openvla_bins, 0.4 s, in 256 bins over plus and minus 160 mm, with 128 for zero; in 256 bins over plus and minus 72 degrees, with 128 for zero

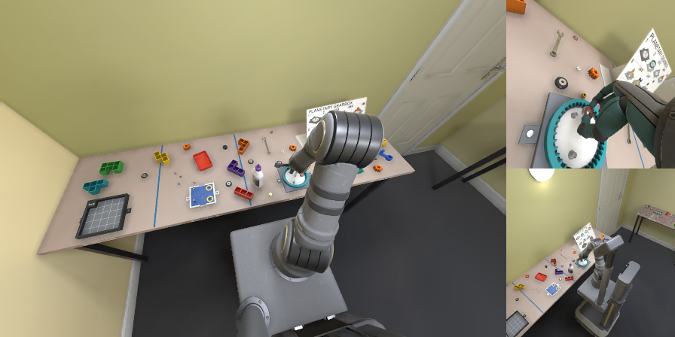R 188 0 810, 0 57 82, 33 -78 54, 9, tips 14 24 91, 15 53 92, 5 38 53. Base. Camera 716, 0 -57 -82

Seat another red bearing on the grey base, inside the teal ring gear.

128 128 128 128 128 128 0 128 128 128 128 128 128 128 128 128 128 128 128
